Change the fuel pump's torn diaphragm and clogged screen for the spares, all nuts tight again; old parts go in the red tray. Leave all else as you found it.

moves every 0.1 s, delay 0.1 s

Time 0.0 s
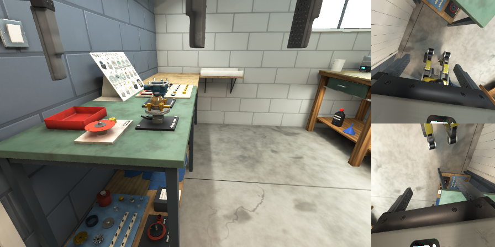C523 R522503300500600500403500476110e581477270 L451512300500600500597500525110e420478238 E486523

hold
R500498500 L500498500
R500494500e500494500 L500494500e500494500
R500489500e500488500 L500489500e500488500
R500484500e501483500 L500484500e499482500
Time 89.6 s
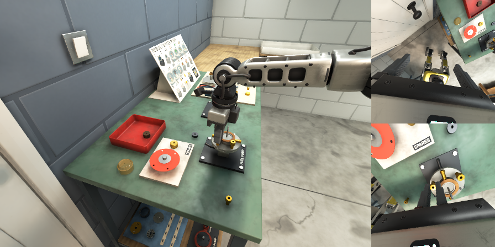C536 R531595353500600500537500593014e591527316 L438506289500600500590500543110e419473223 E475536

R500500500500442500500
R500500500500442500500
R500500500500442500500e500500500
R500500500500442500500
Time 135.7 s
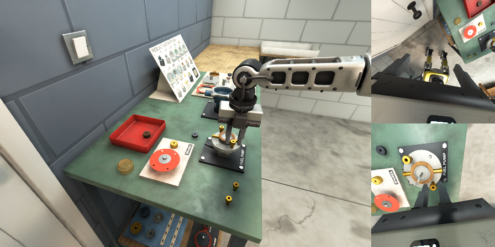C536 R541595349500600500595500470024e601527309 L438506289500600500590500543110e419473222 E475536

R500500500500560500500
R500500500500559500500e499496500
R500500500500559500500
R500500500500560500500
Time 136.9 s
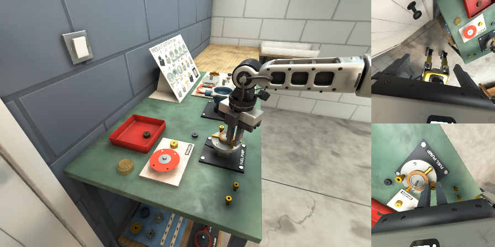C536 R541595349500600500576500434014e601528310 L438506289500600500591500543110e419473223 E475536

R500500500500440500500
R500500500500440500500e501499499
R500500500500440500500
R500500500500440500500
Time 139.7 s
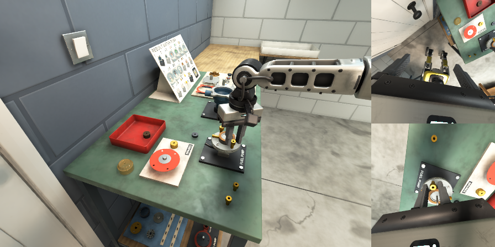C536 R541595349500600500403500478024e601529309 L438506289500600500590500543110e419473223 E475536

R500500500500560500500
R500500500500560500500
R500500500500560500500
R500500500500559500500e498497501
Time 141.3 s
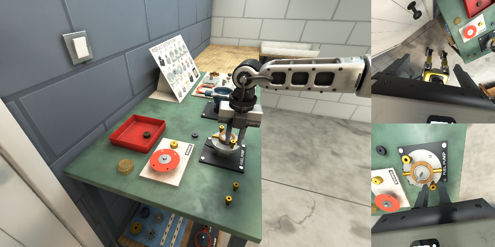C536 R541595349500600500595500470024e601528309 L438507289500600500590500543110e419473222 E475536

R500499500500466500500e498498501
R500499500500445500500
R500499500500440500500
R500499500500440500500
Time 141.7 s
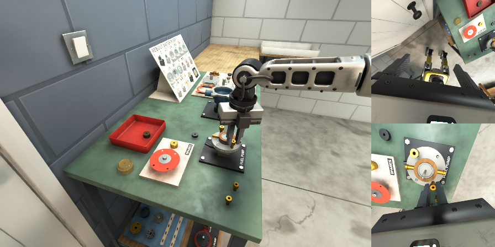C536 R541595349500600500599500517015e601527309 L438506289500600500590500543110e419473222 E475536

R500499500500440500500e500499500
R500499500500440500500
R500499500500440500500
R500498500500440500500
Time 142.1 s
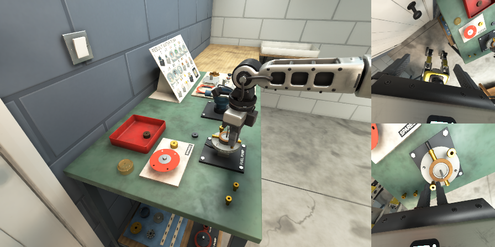C536 R541595349500600500548500587015e601528310 L438507289500600500591500543110e419473222 E475536

R500498500500440500500e501498499
R500498500500440500500
R500498500500440500500
R500498500500440500500
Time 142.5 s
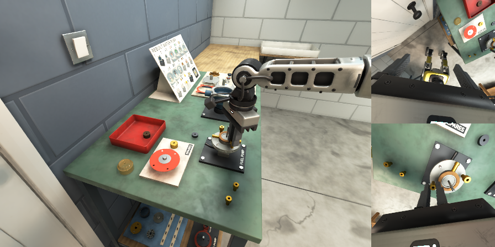C536 R541595349500600500462500592015e601528310 L438506289500600500590500543110e419473222 E475536

R500498500500440500500e501499499
R500498501500441500500
R500497501500441500500
R500497501500440500500
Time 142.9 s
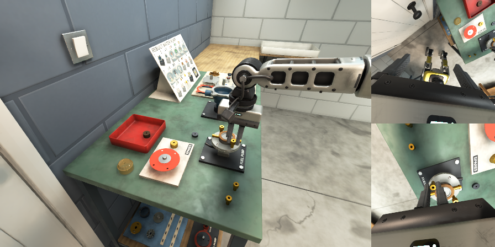C536 R541594349500600500408500539015e601528309 L438506289500600500590500543110e419473223 E475536

R500499500500440500500e501497499
R500500500500440500500
R500500500500444500500
R500500500500465500500
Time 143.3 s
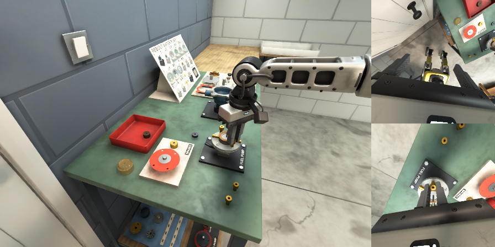C536 R541594349500600500417500444015e601528309 L438506289500600500591500543110e419473223 E475536

hold
R500500500500498500500
hold
hold
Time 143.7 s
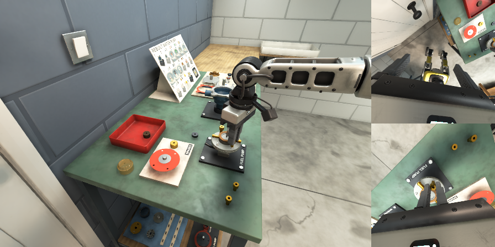C536 R541594349500600500431500428015e601529309 L438506289500600500590500543110e419473223 E475536

R500492500
R500483500
R500475500
R501471499500503500500
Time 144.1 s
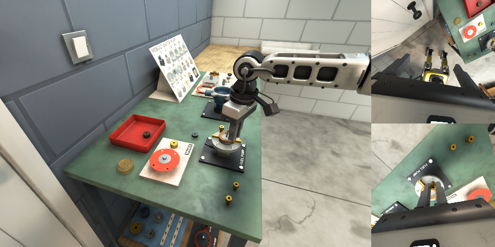C536 R541589349500600500431500428015e601528309 L438506289500600500590500543110e419473223 E475536

R502471495500517500500
R504476490500533500500e505492494
R506485488500546500500e508495492
R507492486500553500500e510500491
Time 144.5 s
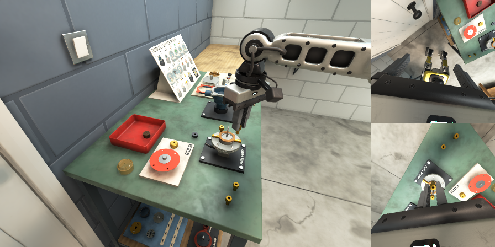C536 R543577346500600501411500455015e603525307 L438506289500600500591500543110e419473223 E475536

R507498485499555500500e510503491
R507499485500555500500e509502491
R507500485500556500500
R507500485500556500500
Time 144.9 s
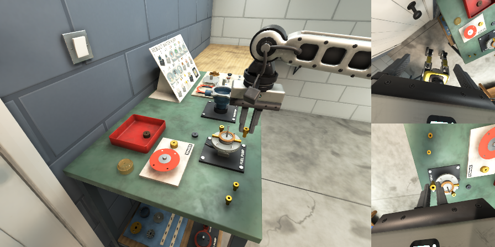C536 R546576340500600500406500535015e607526303 L438506289500600500590500543110e419473222 E475536

R507501485500556500500
R507502486500556500500
R507504486500556501500
R507506485499555501500
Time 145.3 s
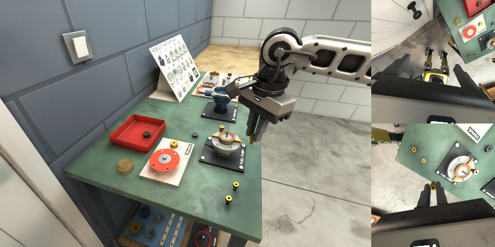C536 R549577334500600500463500593015e611528299 L438506289500600500590500543110e419473223 E475536

R507510485499555500500
R507516486500554500500
R506527489500543500500
R504536492500529500500
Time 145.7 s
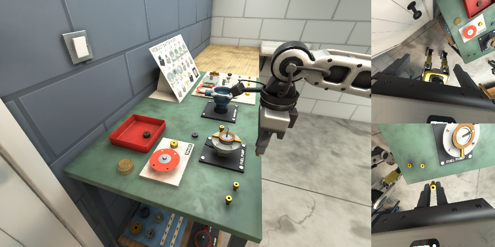C536 R552583327500600500541500591015e615532294 L438506289500600500591500543110e419473223 E475536

R501542496500515500500
R500543499500505500500
R500539500500501500500e497501503
R500533500e497500504
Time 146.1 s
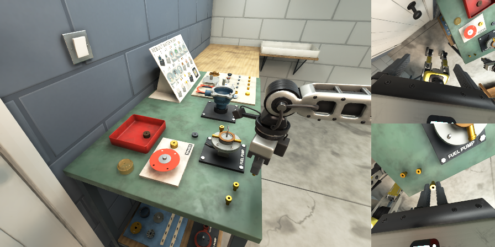C536 R553601326500600500558500582015e616536293 L438506289500600500591500543110e419473222 E475536

R500524500e497501503
R500517500e498502502
R500511501
R500508500
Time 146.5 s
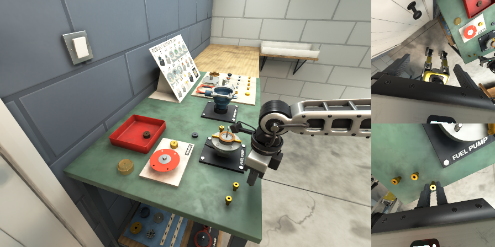C536 R553610326500600500558500582015e615536295 L438507289500600500590500543110e419473222 E475536

R500505500
R500502500500500500511
hold
hold
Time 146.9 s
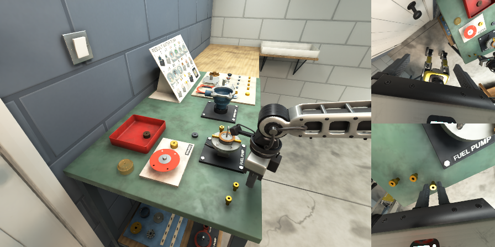C536 R553613326500600500558500582026e615536296 L438506289500600500591500543110e419473222 E475536

hold
R500500500
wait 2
R500490500
R500480500
R500472500
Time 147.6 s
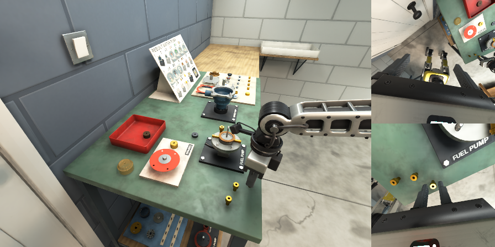C536 R553610326500600500558500582026e615536295 L438506289500600500591500543110e419473222 E475536

R500469500
R500467500
R500467500500501500500
R498466503500507500500
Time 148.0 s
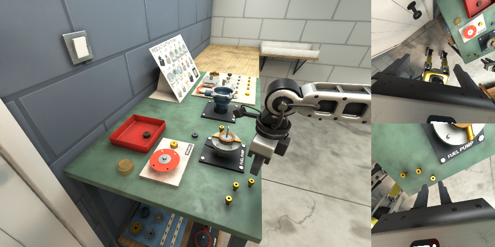C536 R553596326500600500558500582026e616536293 L438506289500600500590500543110e419473222 E475536

R497467508500516500500
R494474517500531500500
R490482524500545500500
R489490528499553500500e483487520
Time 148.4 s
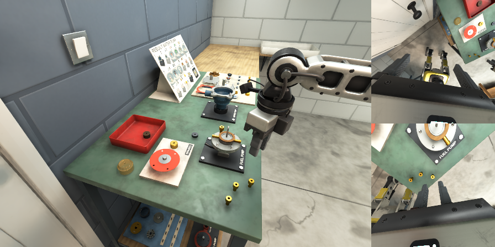C536 R551583331500600500582500557026e615533295 L438506289500600500590500543110e419473223 E475536

R489496529499555500500e481486520
R489499530500556500500e482488518
R489500529501556500500
R489501529501556500500
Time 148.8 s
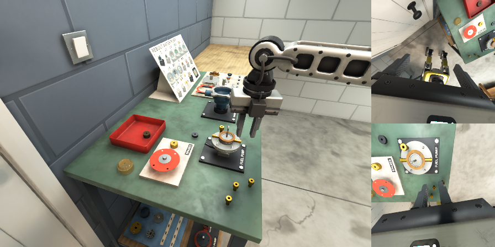C536 R546581344500600500598500478026e607527303 L438506289500600500591500543110e419473223 E475536

R489500529500556500500
R488500529500555500500
R488500528500555500500e478492515
R489501528500556500500e477491514
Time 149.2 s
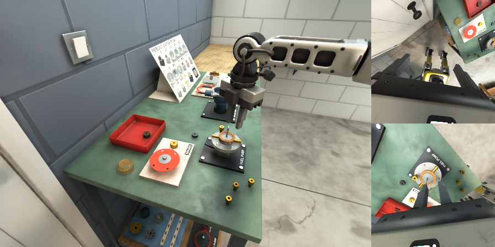C536 R541582356500600500550500413026e598525311 L438506289500600500591500543110e419473222 E475536

R490502528501554500500
R491511523500544500500
R494520517500533500500
R497525509501518500500
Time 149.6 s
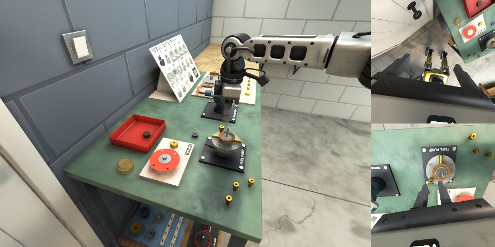C536 R536585367500600499480499402026e589523317 L438506289500600500591500543110e419473223 E475536

R499524503501506500500
R500519500
R500513499
R500507499
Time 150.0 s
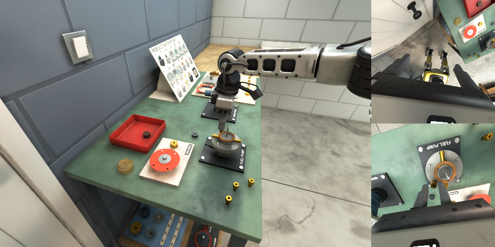C536 R536593368500600500469500405026e586526318 L438506289500600500591500543110e419473222 E475536

R500503500500500500474
hold
hold
hold
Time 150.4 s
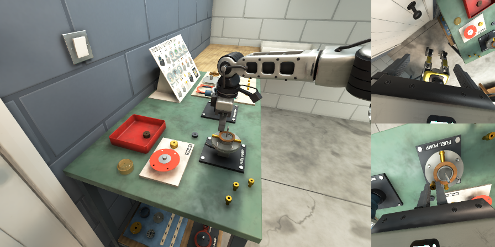C536 R536595368500600500470500405015e586527319 L438506289500600500591500543110e419473223 E475536

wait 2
R500500500500475500500
R500499500500451500500
R500499500500443500500e501499499
R500499500500443500500
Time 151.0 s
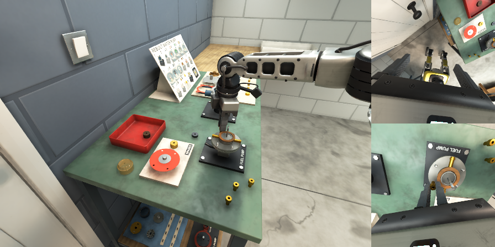C536 R536595368500600500515500401015e587528318 L438506289500600500591500543110e419473222 E475536

R500499500500442500500
R500499500500442500500
R500499500500442500500
R500499500500442500500
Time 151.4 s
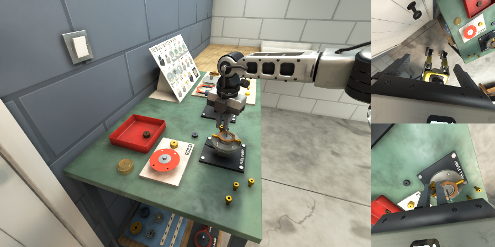C536 R536595368500600500585500447015e587528318 L438506289500600500590500543110e419473222 E475536

R500499500500442500500e500500500
R500499500500442500500
R500499500500442500500
R500500500500442500500
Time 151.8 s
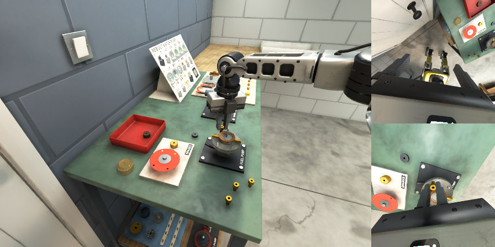C536 R536595368500600500595500531015e587529318 L438506289500600500591500543110e419473222 E475536

R500499500500442500500e501499499
R500499500500442500500
R500499500500441500500
R500500500500441500500
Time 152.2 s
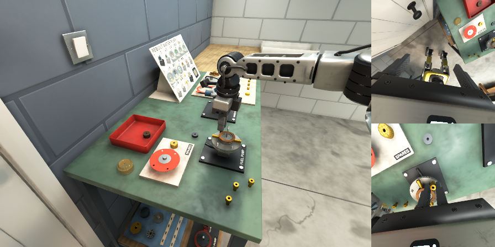C536 R536595368500600500538500592015e587530318 L438506289500600500590500543110e419473222 E475536

R500499500500442500500
R501499500500442500500e500499500
R501499500500442500500
R500499500500442500500
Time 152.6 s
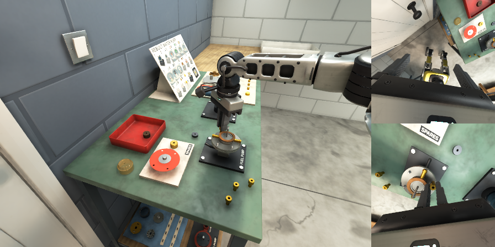C536 R536595368500600500454500589015e587530318 L438506289500600500590500543110e419473222 E475536

R500499501500442500500
R500499501500442500500
R500499501500442500500e501499499
R500499501500442500500
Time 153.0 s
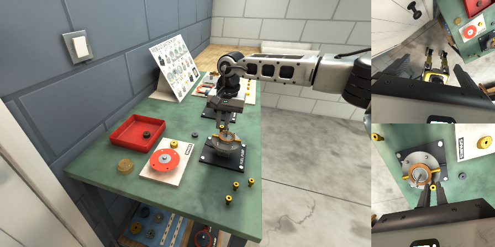C536 R536595368500600500402500522015e587532319 L438506289500600500591500543110e419473223 E475536

R500499501500442500500
R500499501500446500500
R500500501500466500500
R500500501500488500500
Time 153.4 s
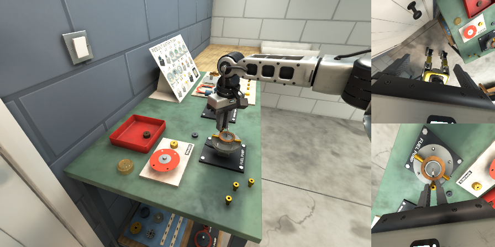C536 R536595368500600500416500445015e587532319 L438506289500600500590500543110e419473223 E475536

R500500501500498500500
hold
hold
R500500501500525500510e499495500
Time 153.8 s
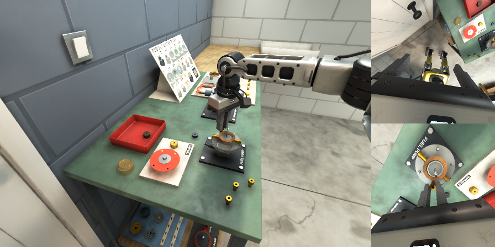C536 R536595368500600500419500441015e587532319 L438506289500600500590500543110e419473223 E475536

R500500501500550500509
R500500500500560500500
R500500499500560500500
R500500500500560500500
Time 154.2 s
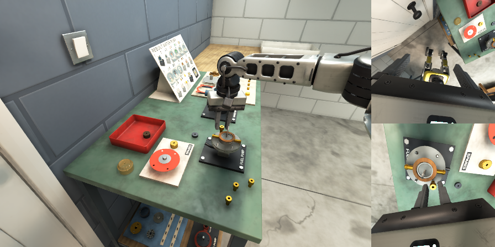C536 R536595368500600500400500507024e587531318 L438506289500600500590500543110e419473222 E475536

R500500500500560500500
R500500500500560500500e499495500
R500500500500560500500
R500499500500559500500
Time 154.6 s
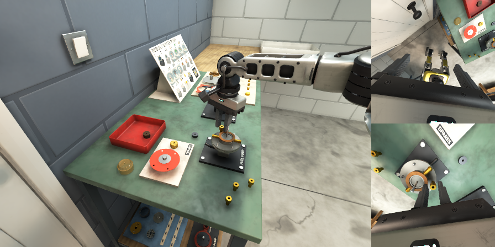C536 R536595368500600500443500582024e587531319 L438506289500600500590500543110e419473222 E475536

R500500500500559500500
R500500500500560500500
R500500500500560500500
R500500500501560500500e501497499
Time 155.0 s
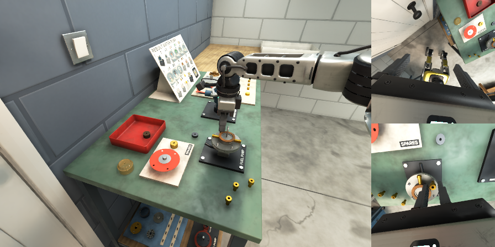C536 R536595368500600500528500596024e587530319 L438506289500600500590500543110e419473222 E475536

R500500500501560500500
R500500500500560500500
R500500500500559500500
R500500500500559500500e499496500
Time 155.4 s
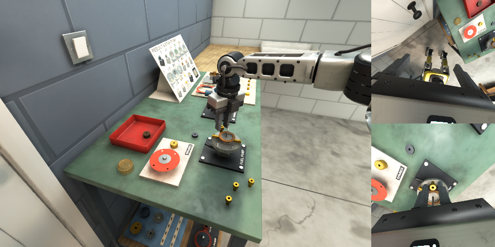C536 R536595368500600500588500548024e587530319 L438506289500600500590500543110e419473223 E475536

R500500500500560500500
R500500500500560500500
R500500500500559500500
R500500500500559500500
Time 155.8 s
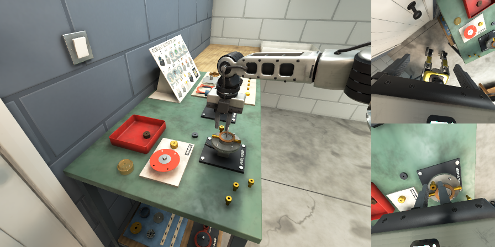C536 R536595368500600500588500453024e587529319 L438507289500600500590500543110e419473222 E475536

R500500500500560500500e498494500
R500500500500560500500
R500499500500560500500
R500500499500560500500
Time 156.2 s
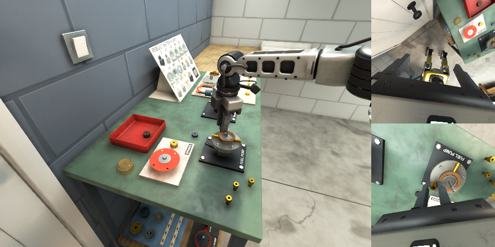C536 R536595369500600500529500404024e586527319 L438506289500600500590500543110e419473223 E475536

R500501500500551500486
R500500500500510500500
R500500500500466500500
R500500500500445500500
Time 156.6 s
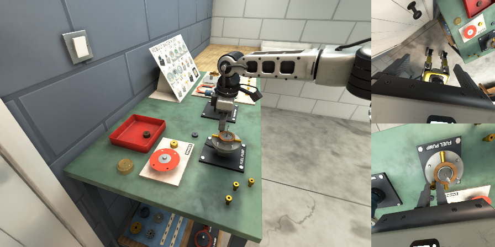C536 R536595368500600500479500402015e586527318 L438506289500600500591500543110e419473223 E475536

R500500500500440500500e500500500
R500500500500440500500
R500500500500440500500
R500500500500440500500
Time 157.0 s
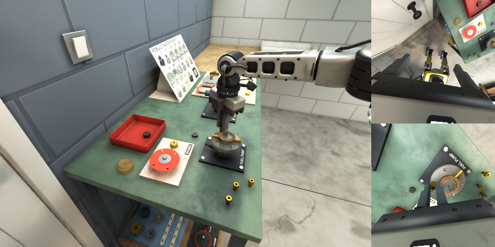C536 R536595368500600500562500422015e587528318 L438506289500600500591500543110e419473223 E475536

R500500500500441500500
R500500500500441500500e500500500
R500500500500440500500
R500500500500440500500
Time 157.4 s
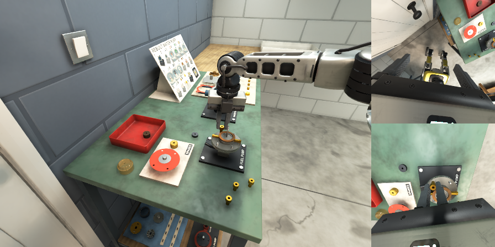C536 R536595368500600500600500499015e587529319 L438506289500600500591500543110e419473223 E475536

R500500500500440500500
R500500500500440500500
R501500500500441500500e500499500
R501500500500441500500
